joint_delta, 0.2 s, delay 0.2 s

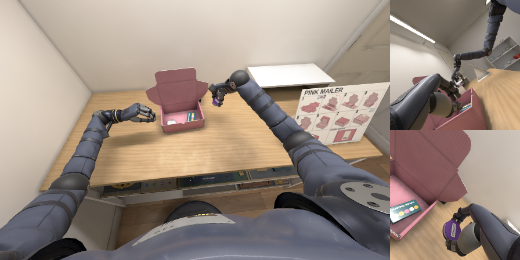R joints 44 35 -36 93 36 -76 24, 632 -230 925, 1 0 -100, 99 14 1, 38, tips 15 19 124, 24 73 125, 7 72 126, -10 42 56, -22 42 51. L joints 38 24 -22 57 121 -85 -91, 569 121 921, 1 -79 -62, -1 62 -79, 5, tips 15 -36 125, 23 -57 125, 6 -57 126, -10 -40 66, -21 -39 60. Torso joints 711. Base. Head -10 55. Camera 120 -15 1413, 57 -10 -81, -18 -98 0

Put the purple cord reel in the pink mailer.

R526380442506380413635485t502525494i498486497m500487496r500500500l500500500 L499501500502500501501501t501499499i500500500m500499500r500500500l500501500 B500500500
